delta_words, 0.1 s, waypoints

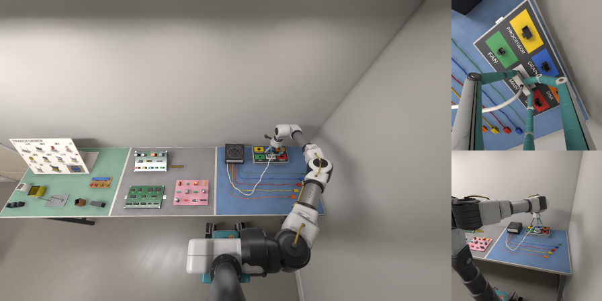R 346 1123 612, -1 100 -1, 88 1 47, 33, tips 0 -30 197, -3 -1 189, -25 25 198. Base. Camera 1199, 0 87 49, 100 0 0

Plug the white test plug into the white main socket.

R right 2 up 4 away 4 ccw 2 tipright 1 close 14t500537488i488493493m545464479 B500500500
